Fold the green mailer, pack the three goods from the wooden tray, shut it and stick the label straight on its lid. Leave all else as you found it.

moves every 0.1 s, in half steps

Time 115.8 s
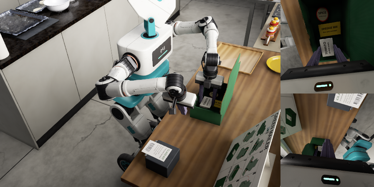C539 R532712474520591537412500547000e451672474 L567744520499600500588501453053e577670594

L500568498
L500558500
L500542500
L500530500
L500520500
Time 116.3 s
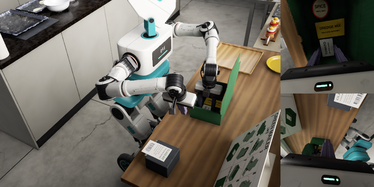C539 R532712474520591537412500547000e451672474 L567757520499600500588501453053e579676593

L500512500
hold
hold
L500500500
hold
L500500500500500500512
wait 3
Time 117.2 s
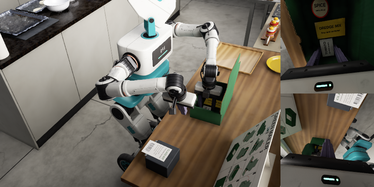C539 R532712474520591537412500547000e451673474 L567758520499600500588500453064e579677593

hold
hold
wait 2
R500500500500500500540 L500484500
R500500500500500500540 L500464500
R500500500500500500540 L500436500
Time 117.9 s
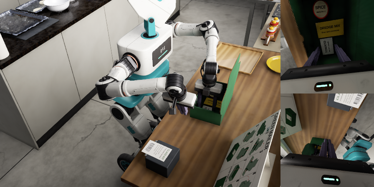C539 R532712474520591537412500547015e451672474 L567752520499600500588501452065e579675593

R500500500500500500540 L502416502500500500465e487456509
R500500500500500500540 L505406507
R500500500500500500540 L508406517
R500500500500500500533 L520416534500500500500
L533428552498500502500
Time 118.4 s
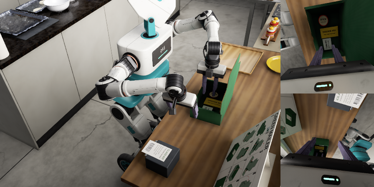C539 R532712474520591537412500547098e451672474 L571727525500600499588500452030e578663599

L539438565496500504500
L545444571496500504500
L546448575496500504500
L546448575496500504500
L548448576496500504500e521482583
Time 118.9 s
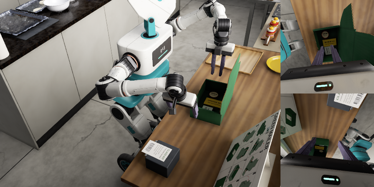C539 R532712474520591537412500547098e451672474 L583712545496600493588500452030e588656622

L548448576496500504500
L546448573496500504500
L547448569494500503500
L547452553487500509500
L547456531478500514500
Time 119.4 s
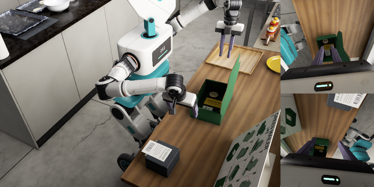C539 R532712474520591537412500547098e451672474 L596698563490598482588500452030e592656643

L546464501468500521500
L547470475457500526500
L546474461451500529500
L545474455448498531500e524552523
L539478460455498527500e518544516
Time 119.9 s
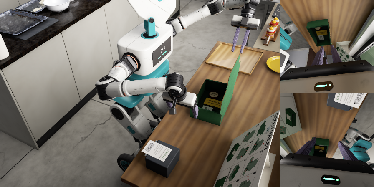C539 R532712474520591537412500547098e451673474 L609689555467576444588503452030e599668653

L531482469464498520500
R500500502 L520488482479500512500
R504500504498498500500 L509494491489500507500
R511502511494496495500
R518502520493496493500
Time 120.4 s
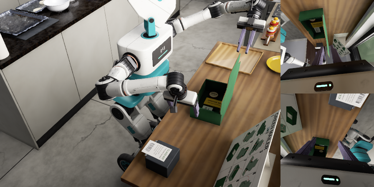C539 R534712476521591535411503545098e451672474 L613687552461564433588503452030e601674654

R521502526491494493500
R527504531487492491500
R529504533487492491500 L500500500
R529502533487492491500
R531502533487492489500e502490504
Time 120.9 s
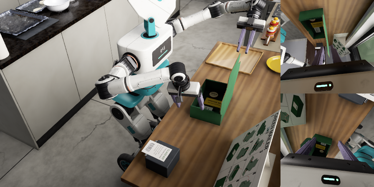C539 R541713485527593526409516538098e451672475 L613687552462564434588503452030e601674654

R528504535489492489500e502488504
R528504535489492491500
R529506533487492491500
R529510531487490489500
R527512533489490489500
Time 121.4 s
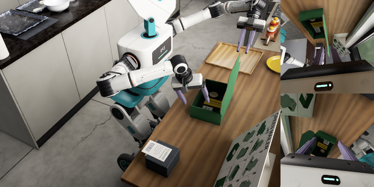C539 R549715494534592517408529527098e453669475 L613687552462564434588503452030e601674654

R527514533489492491500
R527516531489492491500
R527516531489492491500
R527516531489492491500
R529516531489494491500e515486506
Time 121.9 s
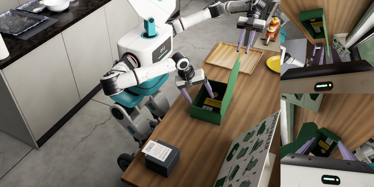C539 R557719503541591510410539516098e457668475 L613687552462564434588503452030e601674654

R527516531489492491500e515482508
R525514531489492491500e518488504
R523514529489494491500
R518512520493494493500
R513508513494496495500
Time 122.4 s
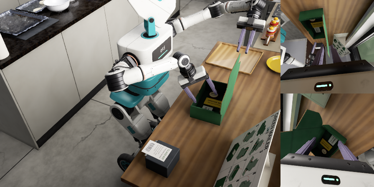C539 R563723510548588504412547507098e462664477 L613687552462564434588503452030e601674654

hold
hold
hold
R502518500 L489504489498500498500
R502538500 L480510476
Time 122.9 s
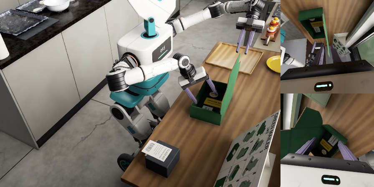C539 R564726511548588503412548506098e463664477 L611688550462564433588502452030e601674654

R500544500500498500500 L474514461498498498500
R500536500 L471516453
R500524500 L471518451
R500516500 L475518453
R500514500 L484512466
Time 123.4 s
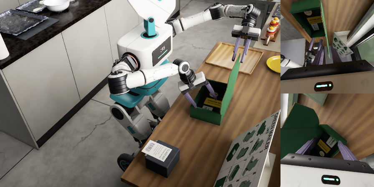C539 R564732511548588503412548505097e464667476 L604692538463564433588501453030e602675649

L492508479500500500470
L497504490
hold
hold
hold
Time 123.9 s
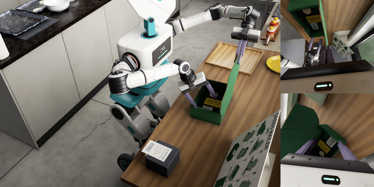C539 R564732511548588503412548505097e464667476 L603693536463564433588501453002e602675647

hold
L502500500500500498500
L504502498495500489500
L506504499488500479500
L508508497482500466500
L513510493477500453500
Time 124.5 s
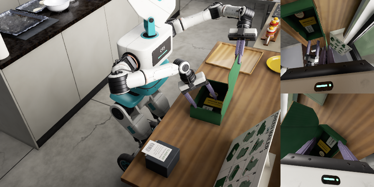C539 R564732511548588503412548505097e464667476 L604693535476563426586479454002e602675652

L515516494473500449500e494504558
Re496500502 L515518494474500447500e494506558
L515522494474500447500
L517526494473498449500
L517530492473498449500
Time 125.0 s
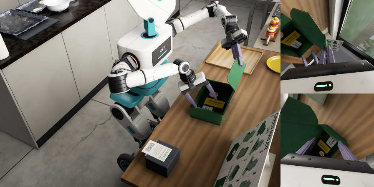C539 R564732511548588503412548505097e464667476 L607696533505545411562429467002e600678666

L517532492475500451500
L515532494478500457500
L513532493480502462500e509564511
L511532493482502464500e512592503
L511530493483502468500e508590503
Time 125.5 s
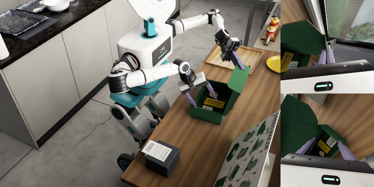C539 R564732511548588503412548505097e464667476 L610702532519518404526404487002e601692671

L502520498492502483500e502548504
Re498504498 L487502507507502511500e497476506
L475490511518502534500
L470484515523502545500
L470486517525500549500
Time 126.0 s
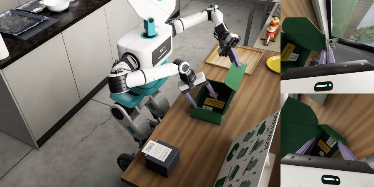C539 R564732511548588503412548505097e464667476 L605698535513532406544413476002e600686672

L470488517527500549500
L470492515525500545500
L479498512519498532500
L487502507512500519500
L496506504507500511500
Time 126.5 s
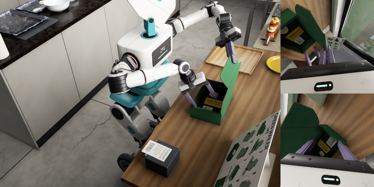C539 R564732511548588503412548505097e464667476 L599695538501548412566434464002e600680670

hold
L500508500
hold
L500508500502500502524
hold
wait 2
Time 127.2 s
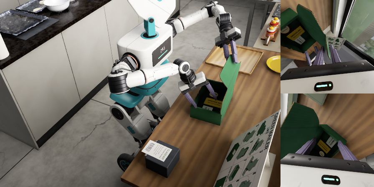C539 R564732511548588503412548505097e464667476 L599695538500549413567435464026e600680670

R498508498 L504500504
R499494494500502500500 L508494519
R494476483500508500500 L514490540502500500500
R486460462500518500500 L523484565504498498500
R476454439500528502500 L536486576508496497540
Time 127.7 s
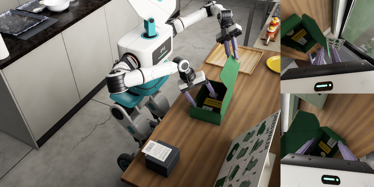C539 R562728506547588500413547512098e461666476 L602693547501550413567436464026e597681677

R468462422501534506500e465492504 L555502568523492492540
R471470412501538506500 L570520556538486486540
R491474415499534506500 L582534543546482483540e502454466
R516474425499524506500 L587544534552482480540e506448446
R551478437500512504500 L578552521555486478534
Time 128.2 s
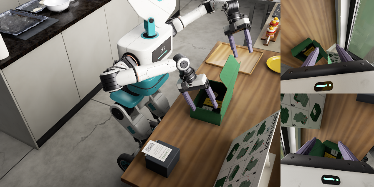C539 R559718484541590488418542538098e458664477 L622699562518575437565442450083e597674674

R574480448498502500500 L564560503552494480500
R581484458494490499500 L546564483546504481500
R580488468492478499500 L527560475536508486500
R573494478490466499500 L512538481521506490500
R562496487488460499500e551504510 L505518492511504495500
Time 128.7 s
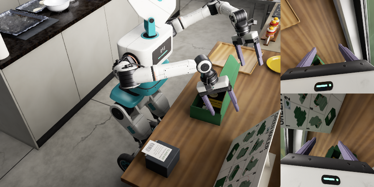C539 R579715473542590490413543524098e477663479 L633714559530590467556456430099e599668653

R545498493490468499500
R531500495492478499500 L500502500
R514500498
hold
hold
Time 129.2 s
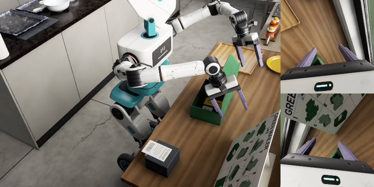C539 R586714472543590492410544506098e483664481 L633714559530590469555457428099e599668652

hold
R509502511 L496500485
R516502522 L489500473
R516502524 L487502472
R512502519 L488502477
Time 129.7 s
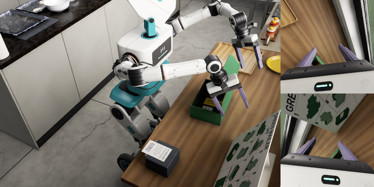C539 R589714476543590492410544506098e485663482 L631715554530590469555457428099e599668648

R502500516 L487500487
R493500511 L486500497
R489500513500498500500 L482500502
R486500515 L480500502500498500500
R480500522 L472500503
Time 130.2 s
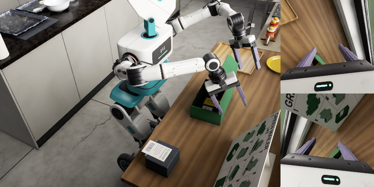C539 R587715479543590492410544504098e483663482 L627715554531590469555457428099e599667648

R475502529 L459502504
R474502537 L452502501
R475502544502502500500 L450502495
R483502546 L451502489e492484495
R491502547 L452502481
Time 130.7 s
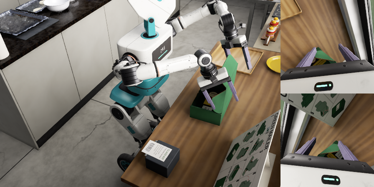C539 R580714488543590491410543505098e477661481 L616714554531590469555457428099e598665649

R497500550e503482510 L457502473
R503500547 L463502472
R505500533 L474500477
R504500519 L485500486
R501500510
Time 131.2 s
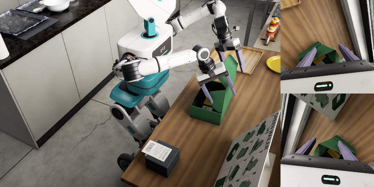C539 R580715498543590491410543505098e479658483 L607715549531590470555457428099e596662643

hold
hold
hold
R500500500500500500468 L500500498498500500468
hold
hold
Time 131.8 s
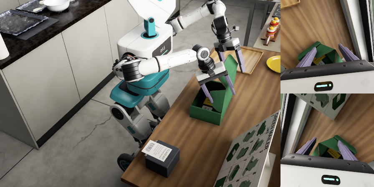C539 R580715498543590491410543505085e479658483 L607715548531590469555456429095e596662643

hold
hold
L500500500
R500502502498502496500 L498502502498500498500
R495508506495502489500 L494506503495500489500
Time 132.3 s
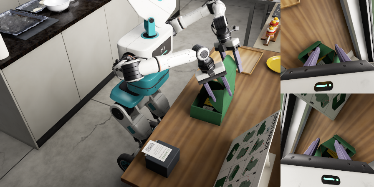C539 R580715498544589491411544505066e479658483 L607715548532589469555456429067e596662644

R487514509492502481496 L485514506490500481495
R479518512489500475500 L479520510487502474500
R474522513489498471490 L475526511483504474489
R474526515491496471500 L472528513480506478500
R472530515499492476494e444530482 L474528515481508486483
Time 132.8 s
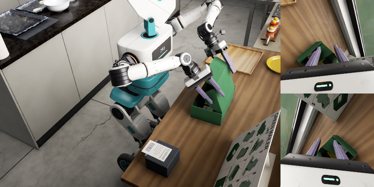C539 R574720501564575483423564499056e465661478 L601720551549575456541435435056e597663651

R472530515504488482500e444538482 L474530515483510494500
R474530515509488489500 L474532515486510502500
R474534515515488496500 L474534513491512509500e508528541
R477532512518488504500 L477532512494512515500e504526541
R481530508521490514500 L481530510499510524500e502524538
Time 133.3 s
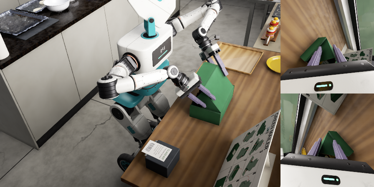C539 R567728505571570497430571497050e452672474 L594728555541571443537429440050e599670661

R487524507518494518500 L487526509503508526500
R491518507514496516500 L489520507506504523500
R495510506511496511500 L494514503504502515500
R498504502 L498508502503502506500
L498504500
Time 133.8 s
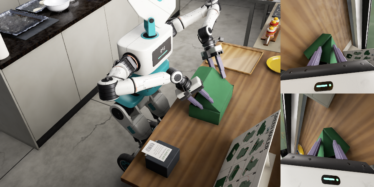C539 R565732506562578509422562502050e453673474 L592732557527577443545437436050e599673666

hold
hold
R505496490498504502500
R512494483494508503500
R518502484489512505500
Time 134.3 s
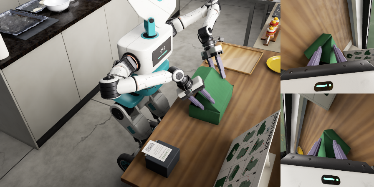C539 R566731504561579504421561503050e454671474 L592732557527578443545437436050e599673666

R519514490487514507500
R512520497491508505500 L502500504
R504524500 L501496508500500500494
R498522500e506498501 L500484520
R498526500e506498501 L496470534
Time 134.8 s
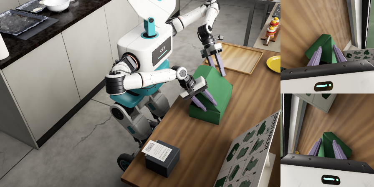C539 R569734504560580497420560504049e461667475 L592729560527577442545437436050e598673669

Re506502501 L491452547
L484438551
L479430548502498502500
L474430539502496502500
L465444506504488502500
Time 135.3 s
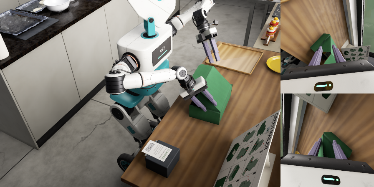C539 R569734504560580497420560504049e461667476 L585712573528578443547438438044e592671681

L459460469506478505500e494422429
L455472437505470507500e490406388
L452480422503466506500e478408367
L450482418503466508500e464420365
L454484423503468508500
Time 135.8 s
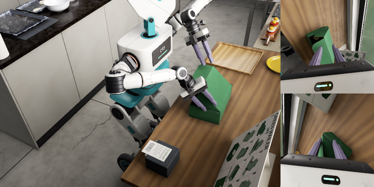C539 R569734504560580497420560504049e461667476 L572705555537582457568444452044e587648652

L468490442502476504500
L482494466500486502500
L494498485
hold
hold
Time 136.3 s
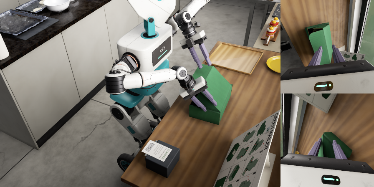C539 R569734504560580497420560504049e461667476 L568703548540583461573445459044e581642638

hold
L500500498
L500508498500498500500
L502524496500494500500
L502534496502494500500
L502532496
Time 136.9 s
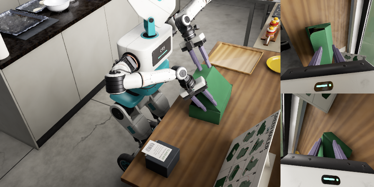C539 R569734504560580497420560504049e461667476 L568708548541583462574445460044e581643636

L504530496
L504530496
L506528497
L511526495
L513526491502500504500
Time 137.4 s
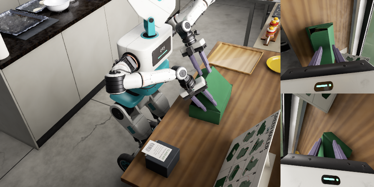C539 R569734504560580497420560504049e461667476 L569715547541583462574445461044e583645634

L517526492503498506500
L521522488505500511500e512516497
L523520488510500519500
L521518488512500521500
L521516488510500519500
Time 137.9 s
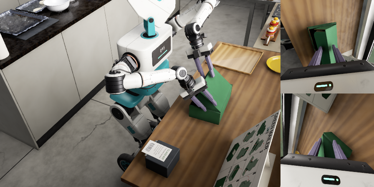C539 R569734504560580497420560504049e461667476 L573720546529590469581459457044e587650633

L515516492505500511500
L506516497498500500500
L500520500495500491500
L496522502492500485500
L496526502492500483497
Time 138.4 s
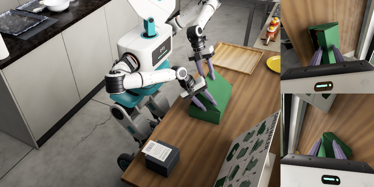C539 R569734504560580497420560504049e461667476 L573724545530590468580458458045e588652632

L496528502494500485509
L496528502493500487500
L496530502493500487500
L498528500493500487500
L500524498495500489500e488492483
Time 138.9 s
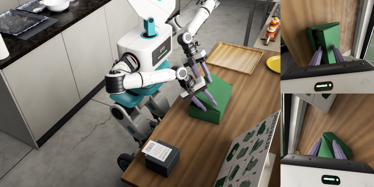C539 R569734504560580497420560504049e461667476 L571730547543582462573444462045e585649628

L500518498497500494500
hold
hold
hold
L500506498503500506507
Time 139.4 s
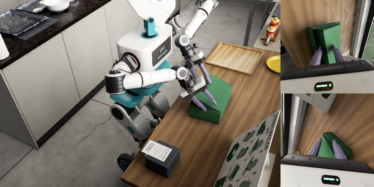C539 R569734504560580497420560504049e461667476 L571732547545580460571441463045e584648627

L496508502509500513500
R498518498 L494508503512500521500
R496508496 L492508503513500528500
R491488487 L492508503513500530500
R485466474 L494512503515500528500
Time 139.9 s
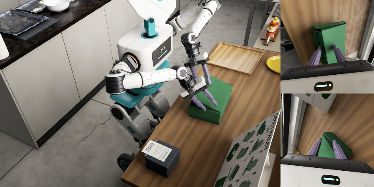C539 R568733503558581497419558505050e460667476 L569734548529591469581460458052e588653630

R482448466498500500500 L494512503515500528500
R480446462 L494512503515500528500
R487462472 L494514503513500528500
R494484485 L496516502513500526500
R499494494 L496516502512500523500
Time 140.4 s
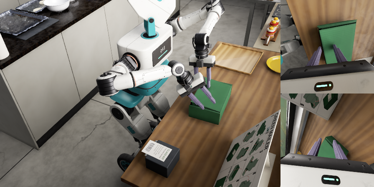C539 R564722495558581497419558504050e452668476 L567737548505598482588487454052e594661629

L498516502510500519500
L498512502507502513500
L498510502505502509500
hold
hold
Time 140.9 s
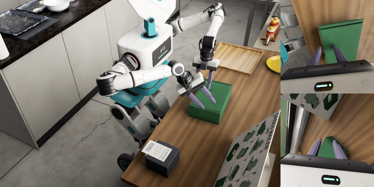C539 R564722495558581496419558504050e452668476 L567739549494599488588500453052e596666628

L500502500
hold
hold
R492500495506508501500 L500486500e496490504
R481496490512518503500 L502470498500502500464e494484503
R468490482519530506500 L507454495500512500500e494486501
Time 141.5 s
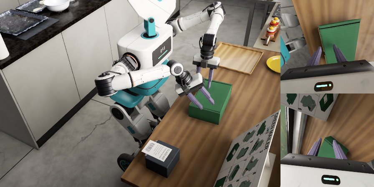C539 R561721493557582496419557516050e451669476 L567735548494599488587500451052e595664628

R460488478527540507500 L511450491500524498500
R455488473531548507500 L520460486500538496500
R451486473533550510500 L526474481503552494500
R451486473535552510500e471506505 L528482479503558494500
R449486470535552510500 L531484477503560494500
